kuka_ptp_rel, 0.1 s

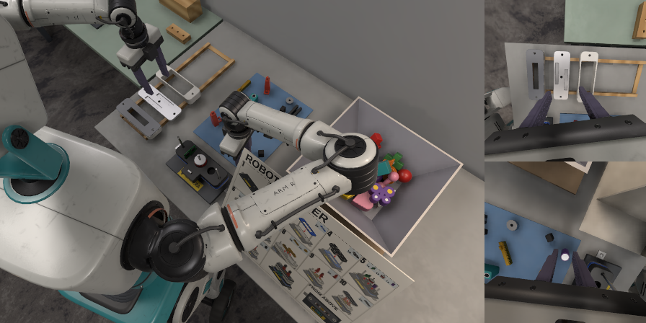R joints 94 45 -114 117 -97 71 -10, 386 -187 37, 0 0 -100, -99 13 0, 36. L joints 104 29 -110 89 -77 78 -44, 500 139 132, 0 0 -100, 98 -18 0, 70. Torso joints 364. Base. Camera 17 -390 900, 37 21 -90, 36 -93 -7

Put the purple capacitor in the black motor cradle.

R: GRIP(0.0)
